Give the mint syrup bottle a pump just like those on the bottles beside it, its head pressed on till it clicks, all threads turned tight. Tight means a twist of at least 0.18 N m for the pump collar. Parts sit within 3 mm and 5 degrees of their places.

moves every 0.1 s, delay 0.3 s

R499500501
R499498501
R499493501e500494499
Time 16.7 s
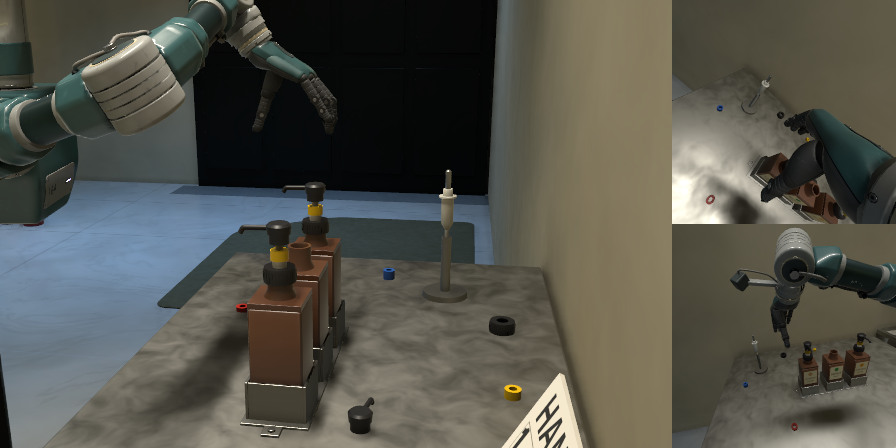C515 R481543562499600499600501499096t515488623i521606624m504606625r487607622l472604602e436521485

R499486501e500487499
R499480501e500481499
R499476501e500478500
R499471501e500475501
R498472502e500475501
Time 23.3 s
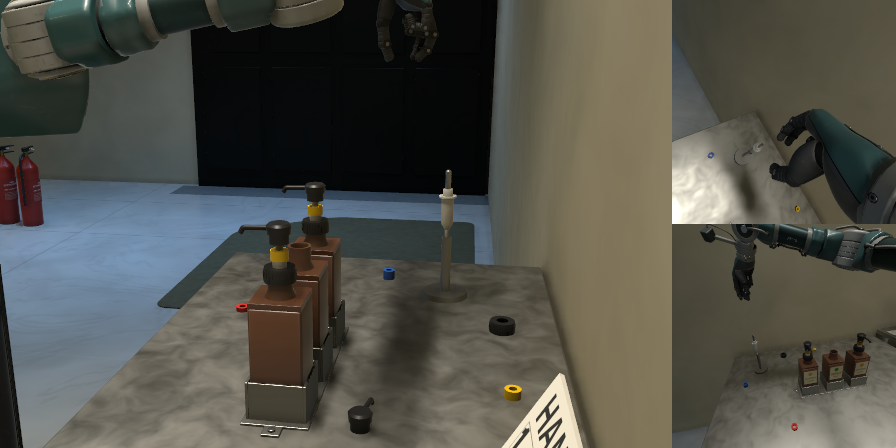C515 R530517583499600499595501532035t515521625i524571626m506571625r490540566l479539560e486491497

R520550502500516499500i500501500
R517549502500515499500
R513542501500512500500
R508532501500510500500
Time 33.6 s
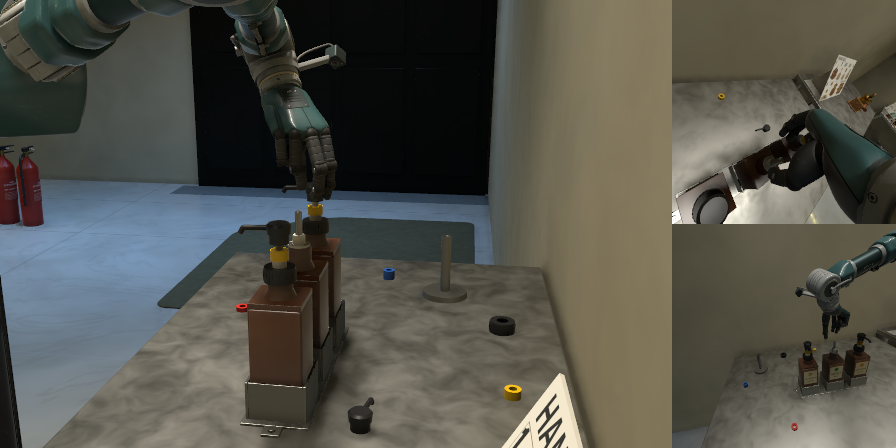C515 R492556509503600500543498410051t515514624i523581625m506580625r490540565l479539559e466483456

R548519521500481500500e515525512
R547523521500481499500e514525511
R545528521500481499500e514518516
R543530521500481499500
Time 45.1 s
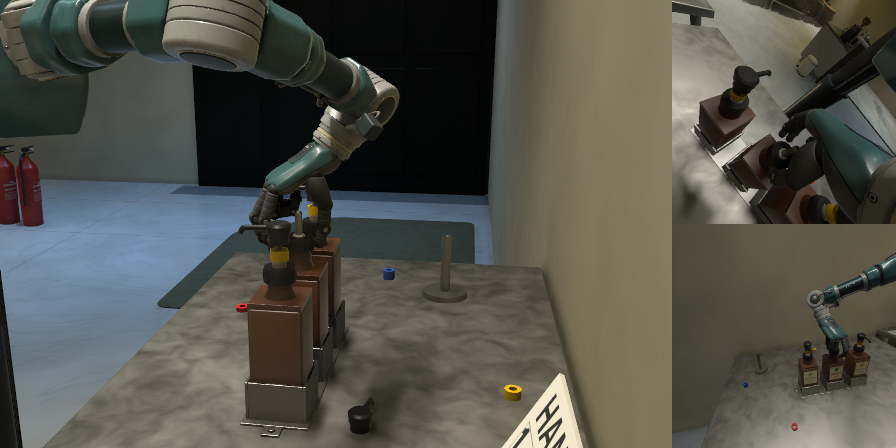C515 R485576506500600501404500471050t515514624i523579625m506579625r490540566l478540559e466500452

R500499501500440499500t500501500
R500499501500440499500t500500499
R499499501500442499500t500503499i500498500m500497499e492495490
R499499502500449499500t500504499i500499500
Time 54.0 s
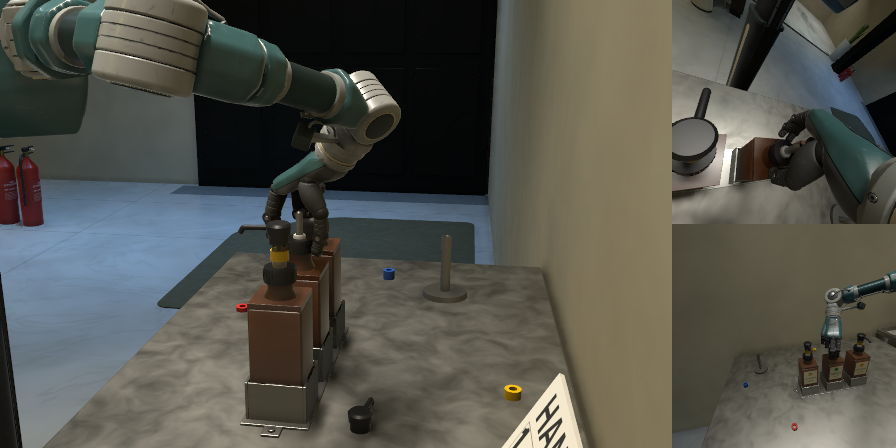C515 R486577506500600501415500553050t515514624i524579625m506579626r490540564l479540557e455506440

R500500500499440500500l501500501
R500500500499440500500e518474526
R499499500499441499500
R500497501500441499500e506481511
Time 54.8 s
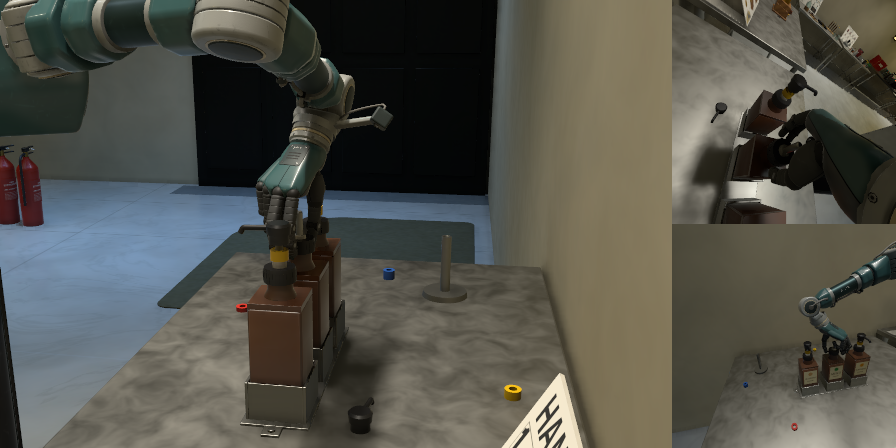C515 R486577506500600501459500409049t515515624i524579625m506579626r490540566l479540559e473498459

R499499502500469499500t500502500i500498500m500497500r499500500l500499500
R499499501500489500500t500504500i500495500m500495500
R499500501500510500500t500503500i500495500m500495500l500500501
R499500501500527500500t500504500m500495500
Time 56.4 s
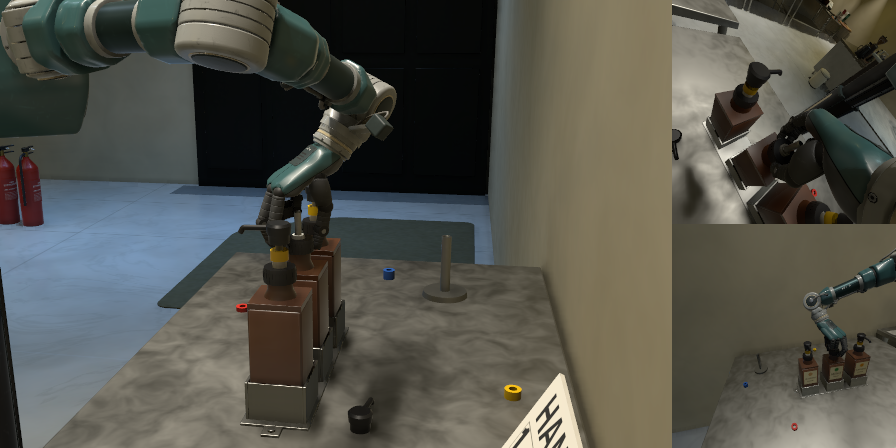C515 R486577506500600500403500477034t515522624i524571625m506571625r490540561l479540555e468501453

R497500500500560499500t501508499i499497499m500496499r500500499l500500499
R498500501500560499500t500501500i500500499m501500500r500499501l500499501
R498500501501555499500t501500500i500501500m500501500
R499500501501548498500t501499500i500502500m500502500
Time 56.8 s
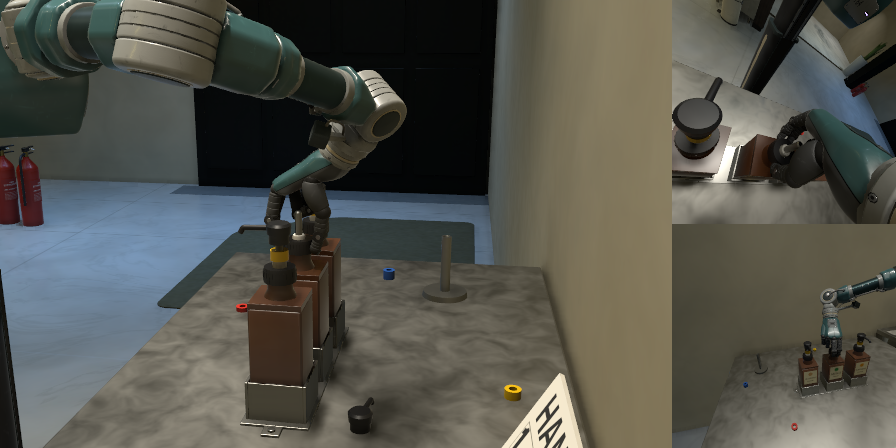C515 R486577506500600500419500558035t514521624i524571625m506571625r490541558l479541552e454504440

R498500501500532498500t501499500i500502501m500502500r500500501
R498499501500511499500t501498500i500503500m500502500
R499500501500490499500t500495500i500506500m500506500r500500503l501500502
R500501501500473500500m500505500r500500503l500500503
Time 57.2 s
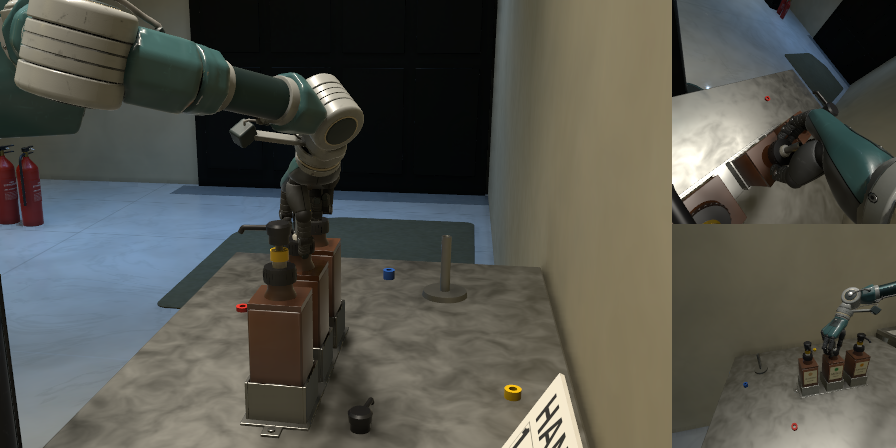C515 R486577506499600500484500599039t514519624i524572625m506573625r490540559l478540553e436508430

R499501500500459500500t500497500l500500503
R498500500500448500500r500500502l500500503
R498500500500442501500t501500500r500500502
R498499501500440501500r500500502
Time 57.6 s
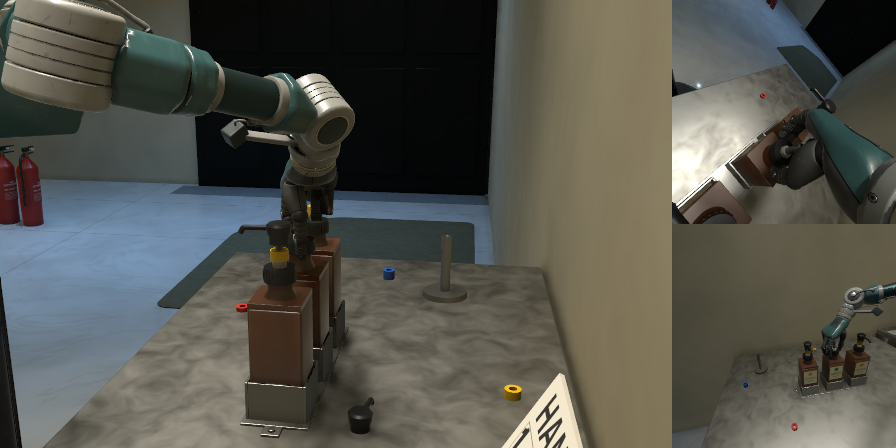C515 R486577506500600500484500599046t515516624i524577625m506577626r491539560l479539554e437508430

R498500501500440501500r500500502l500500502
R499499500499440500500
R499499499499440500500r500500502
R499499499499440500500r500501501
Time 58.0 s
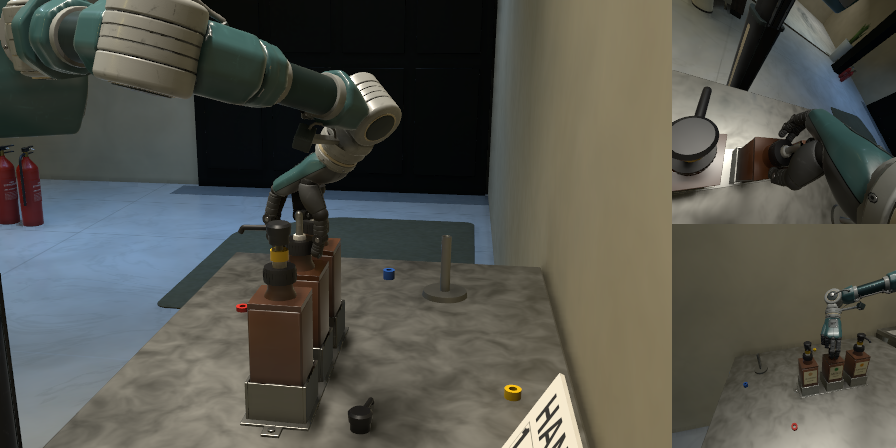C515 R486577506500600501415500553050t515514624i524579625m506579626r491539564l479539558e455506440

R499500500500440500500
R500500501500440499500
R500499501500440499500
R500498501499440499500e509470515
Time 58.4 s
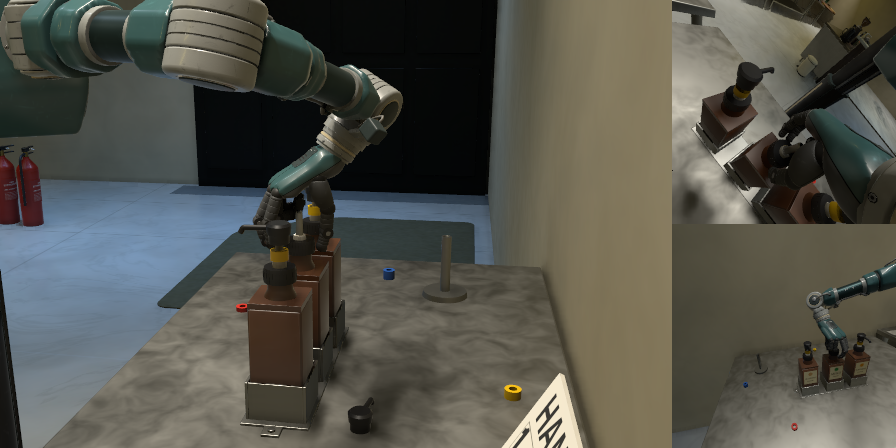C515 R486577506500600501404500471050t515514624i524579625m506579626r491540566l478539559e467506452

R499499501499441499500e505466509
R500498501500441499500
R498499501500445500500t500502500m500499500
R499499501500452499500t500509499i500496500m500496499r499500499l501500499e487497483
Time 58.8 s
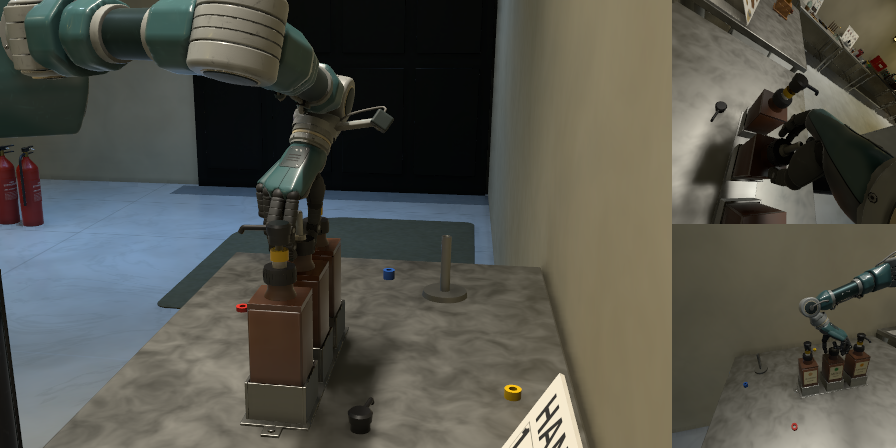C515 R486577506499600501460501408050t515514624i524579625m506579626r491540566l478539560e472502458

R499499502500467499500t500502500i500498500m500497500r499500500l501500500
R499499502500484499500t500506499i500496500m500496499
Rt500498500i500499500m501500500r500500501
hold
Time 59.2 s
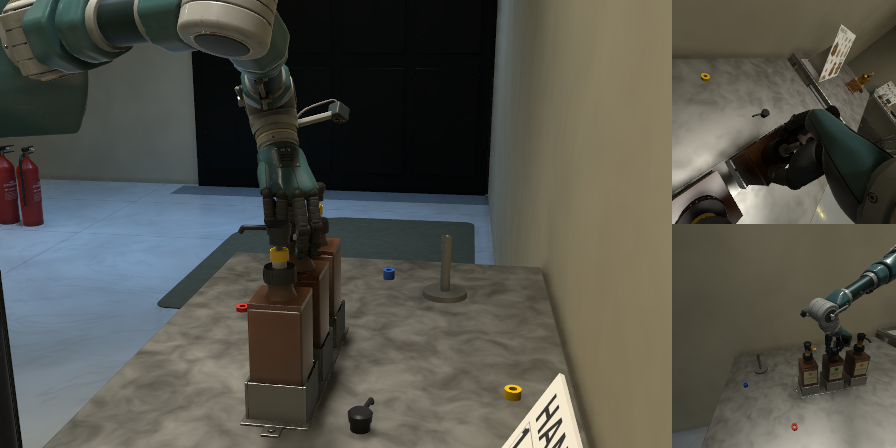C515 R486577505500600500536500407047t515517624i524578625m506578625r490540566l479539559e469497455

Rm500501500
R498499500500502500500t500504500i500495500m500496500
R498499500500505500500
R499500500500514500500i500495500m500496500
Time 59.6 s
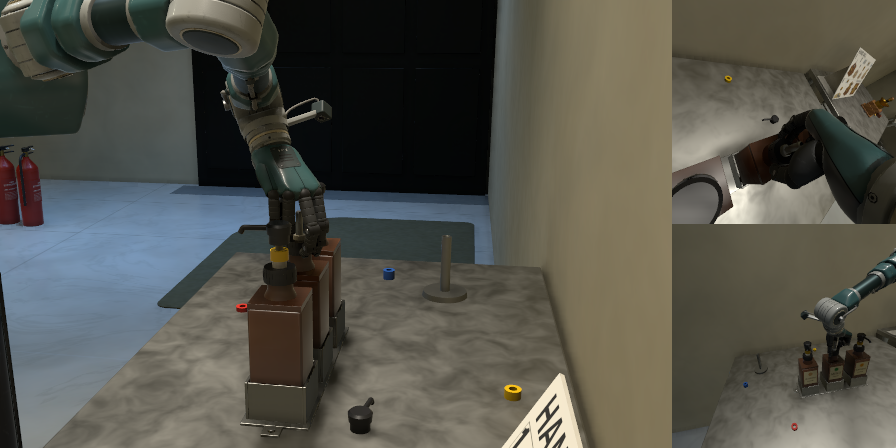C515 R486577506500600500549500413042t515519624i524575625m507576625r490540566l479539559e468496453

R499501501500527500500t500505499
R499501500500541501500t502521495i499490498m499491497r500500498l500500498
R498501500499552501500t504535488i498483495m499484494r500500497e510503513
R498501499499557500500t505536487i497482494m499483493l501500497
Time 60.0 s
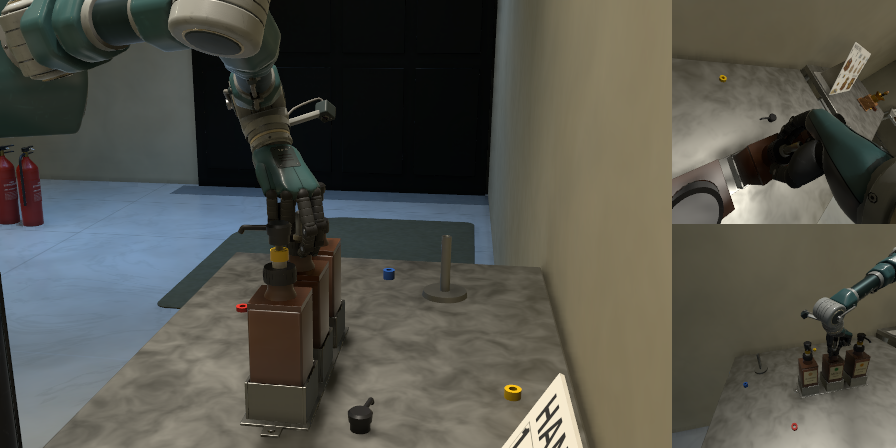C515 R486577505500600500545500411038t515520624i524572625m507573625r490540566l479539560e469497455

R498500499500559500500t505535488i497482495m500483494r500500497
R497500499500560500500t504532489i497483495m500485495r500500497l501500498e496507493
R497500499500560500500t504530490i498484496m500486496l500500498
R497501500500559500500t503527492i498487497m500488497r500500497l500500498
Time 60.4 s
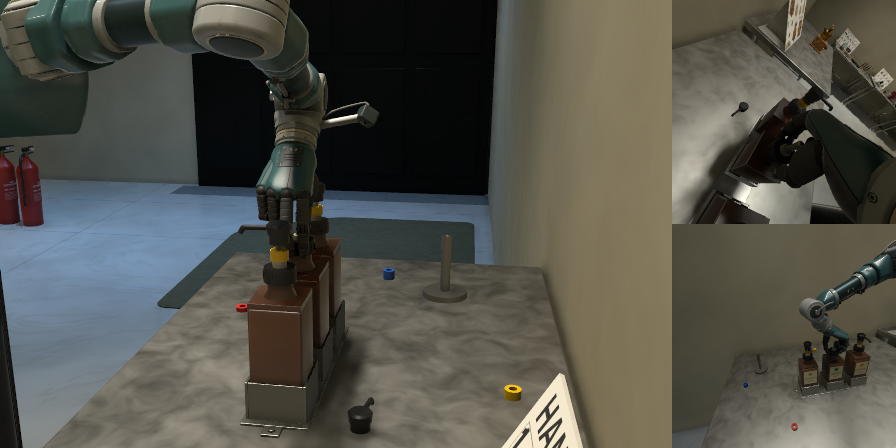C515 R486577506500600500474500403034t515523624i524571625m506572624r490540564l479539558e473498460

R497501500500559500500t503524493i499488497m500489497l500500498e483507478
R497501500500559500500t503521495i499489498m500490497r500501497l500501498
R498501500500560500500t503519496i499490498m500491498l500501498
R498501500500560499500t503518496i498491498m500492498r500501498l500501498
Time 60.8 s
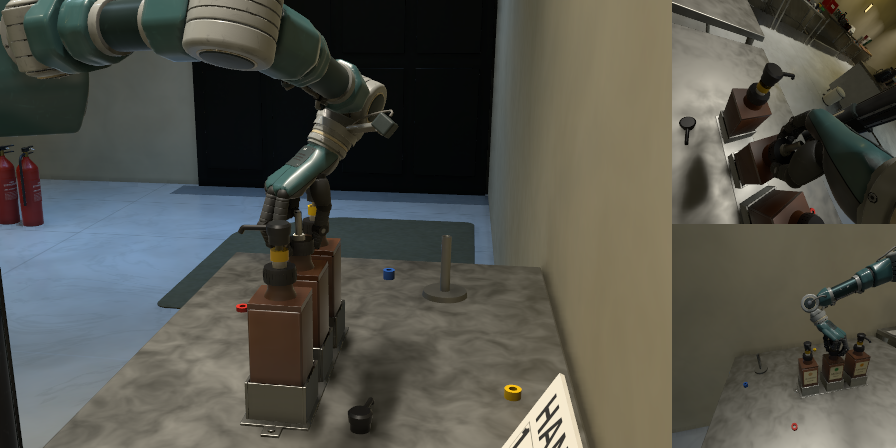C515 R486577506501600500410500457034t515522624i524571625m506571625r490540561l479540555e470501455

R498501501500560499500t503517496i498492498m500493498r500501498l500501498
R497501501501559499500t502509499i499496499m500497499r500500499l500500499
R498501501501559499500t500501500i501500500m500500499r500500501l500500501
R498500501500555499500t500499500i501501500m500501500
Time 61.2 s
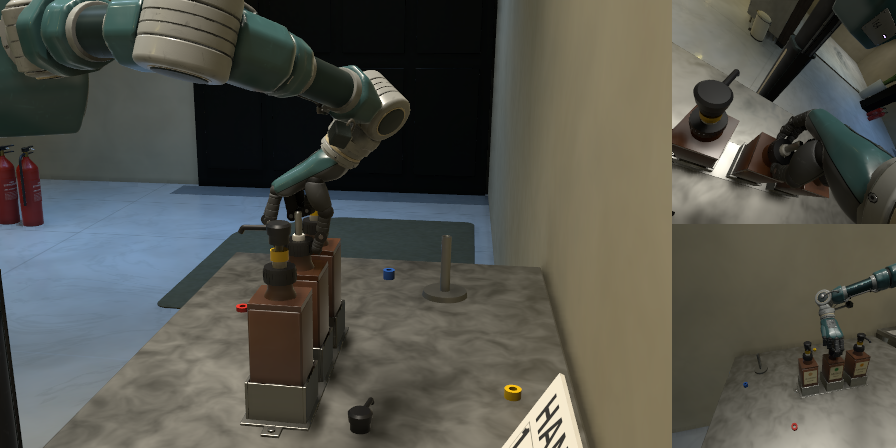C515 R486577506500600499405500530034t514521624i524570625m506571625r490541558l478540553e459504444

R499500501500548499500i500502500m500502500
R499500501501532498500t501499500i500503500m500502500
R499500501501511498500t501498500i500503500m500503500
R499499501500490499500t501494500i500506500m500506500r500500502l501499502
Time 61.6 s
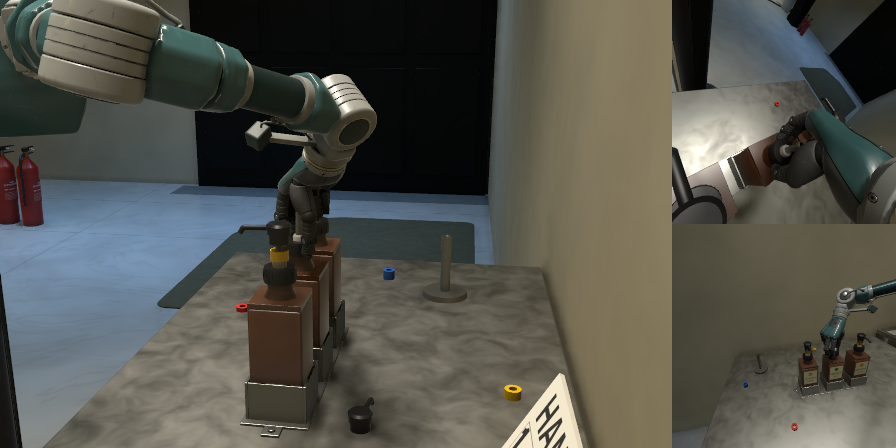C515 R486577506499600500468500595037t514520624i525571625m506573625r490541558l478541552e440507431

R499500501499473500500t501495500i499505500m500504500r500498503l501498503
R499500501500459500500t500497500r500499506l500499502
R499500501500448500500l500500502
R498500500500443501500t500501500l500500502
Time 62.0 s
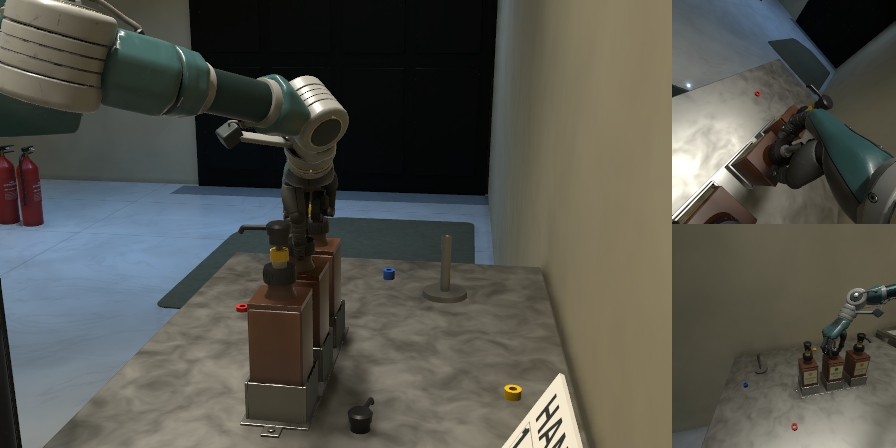C515 R486577506500600500489500599043t515517624i525575625m506576625r490541558l478541553e434508429

R498500501500441501500r500500502
R498500500500440500500r500500502l500500502
R498500500500439500500l500500502
R499499500499440500500
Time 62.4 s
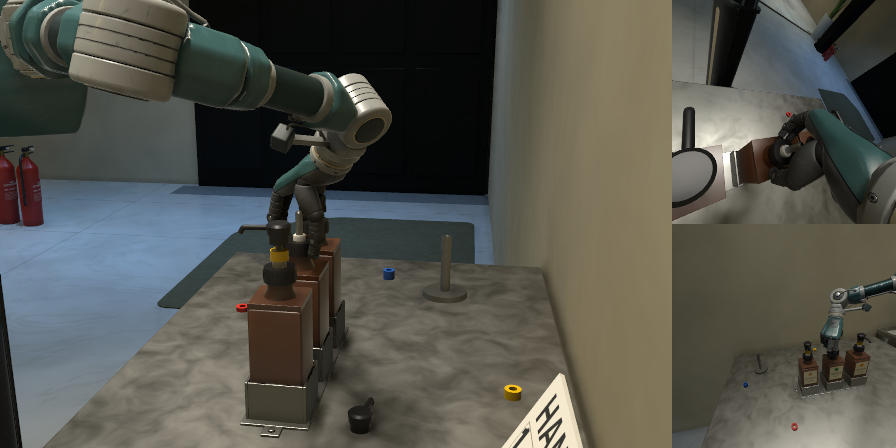C515 R486577506500600500429500570049t515514624i524578625m506579625r490540564l478540556e450507437

R499499500499440500500
R500500500499440500500l501500501
R500500500499440499500
R499499500499440499500
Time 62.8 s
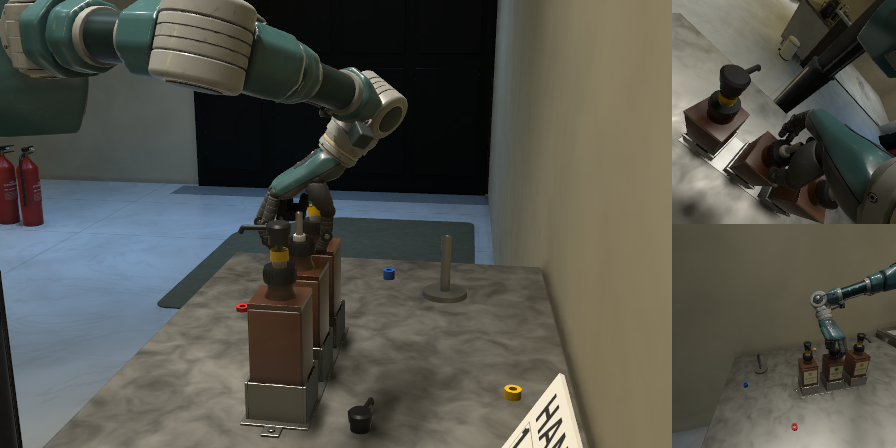C515 R486577506500600501400500492049t515515624i524578625m506579625r490540566l478539559e465507449

R499499500500440499500
R500499501500440499500
R500499501500440499500
R499499502499445499500t500501500i500499500
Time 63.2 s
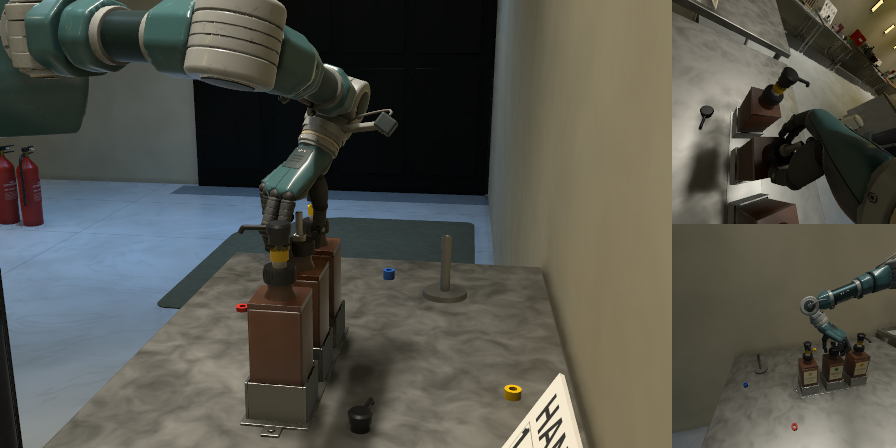C515 R486578506500600501441500419049t515515624i524578625m506579625r490540566l479539559e471506457

R499498502500453499500t501508500i500496500m500497500r500501499l500500499
R499498502500468499500t500502500i500498500m500498500r500501500l499500500
R498499501500489500500t500506500i500493500m500493500
R499500501500510500500i500495500m500496500l500500501
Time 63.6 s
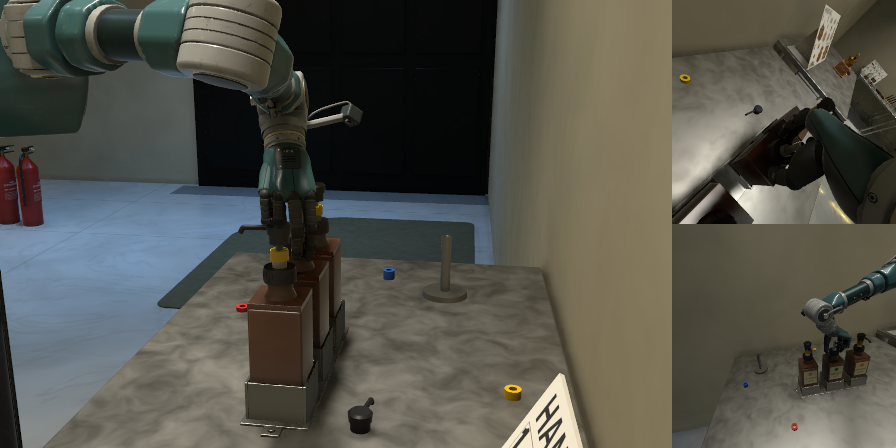C515 R486578506499600501512501401049t515515624i524578625m506579625r490540566l479539559e469506454

R499501501500527500500i500495500m500496500
R499501500500541500500t501505499l501500500
R498501500500552500500t502522495i499490498m499490497r500500498l500500498
R497500500499559500500t504536487i498483495m499483494r500500497
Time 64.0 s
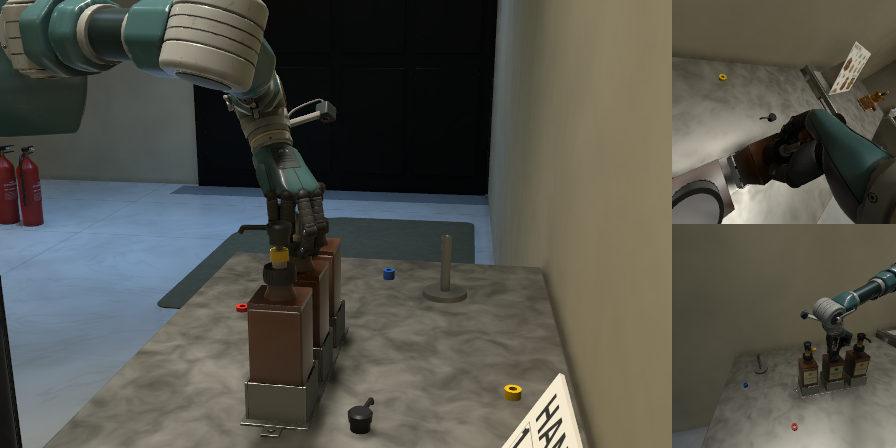C515 R486577506500600501541501409038t515520624i524573625m506574625r490541566l478539559e467506452

R497500499499561501500t505539484i497480493m499480492l501500497
R497500499500560501500t505540483i497478493m500479492r500500497
R497500499500560500500t505539484r499500497l501501497
R497500499500560500500
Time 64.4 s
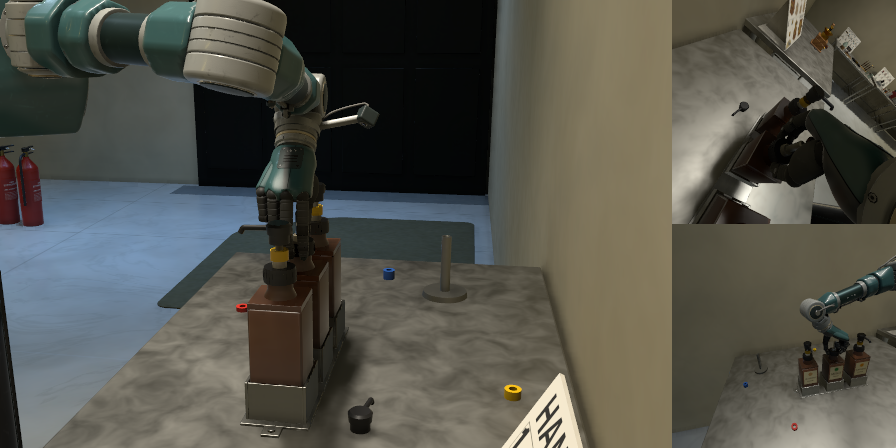C515 R486578506500600500473500404034t515523624i524571625m506572625r490541565l479539558e471508457

R498501500500560500500r500500497l500500498
R498501500500556500500i497479494l500500498
R498500500500549500500i497480494m499480493r500501497l500500498
R498500501500538500500e485483483
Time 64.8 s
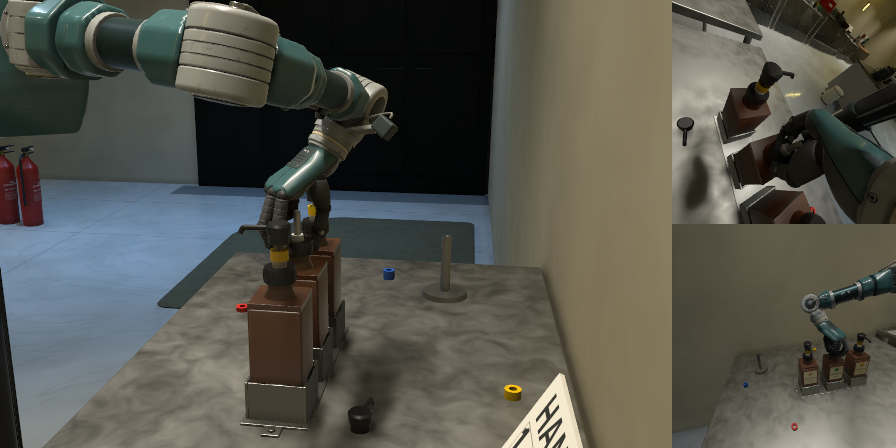C515 R486578506500600500414500449033t515523624i524570625m506572625r490541561l479540556e468511453

R498500501500526499500t505538485m499481493r500501498l500501498
R498500501500518499500
R497500501500516500500t505536486i496481494r500501498
R498500501500516500500m499482493l500501499
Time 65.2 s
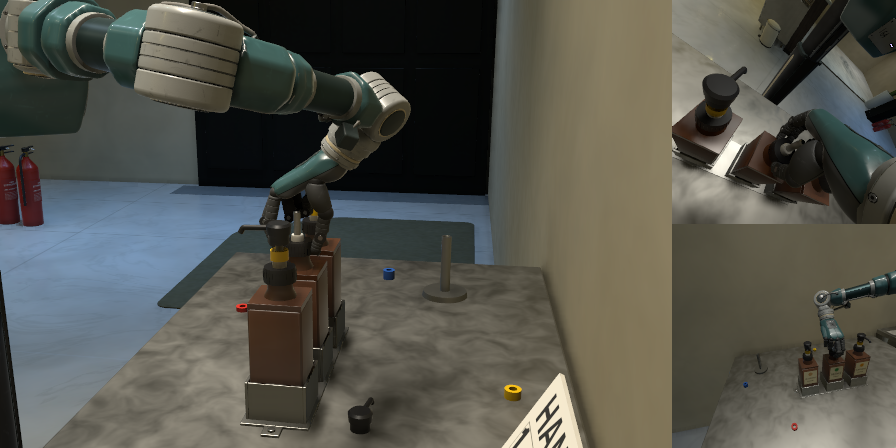C515 R486578506499600500402499522033t515523624i525570625m506572625r490541559l479540553e460509445

R498500501500515500500t505535487i497482495r499501499
R498500501500515500500r499501499
R498500501500516499500t505536486i498481494
R499500501500516499500
